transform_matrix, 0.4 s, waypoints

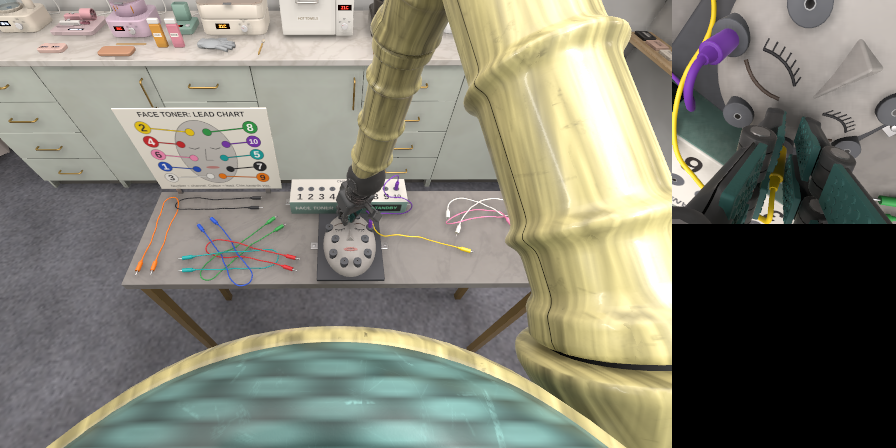R 699 -30 83, 28 16 -95, -50 87 0, 11. Base. Camera 123 0 808, 60 0 -80, 0 -100 0
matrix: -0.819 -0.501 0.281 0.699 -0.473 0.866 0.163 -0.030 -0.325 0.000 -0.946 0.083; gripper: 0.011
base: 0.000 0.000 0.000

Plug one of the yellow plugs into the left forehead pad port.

matrix: -0.821 -0.499 0.278 0.699 -0.471 0.867 0.164 -0.030 -0.323 0.003 -0.946 0.081; gripper: 0.022
base: 0.000 0.000 -0.001
